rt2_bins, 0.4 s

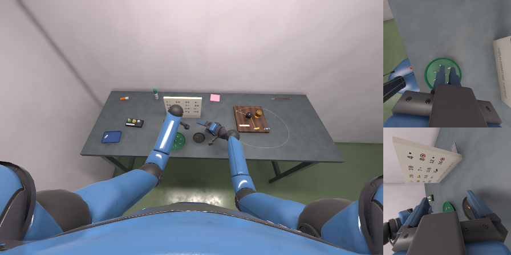R 615 -58 103, 59 66 -46, -3 -55 -83, 94. L 574 159 102, 9 29 -95, 90 -43 -4, 13. Camera 101 2 858, 55 2 -83, 3 -100 0

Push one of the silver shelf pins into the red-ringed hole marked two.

0 133 128 126 145 118 120 0 137 107 104 135 118 166 218
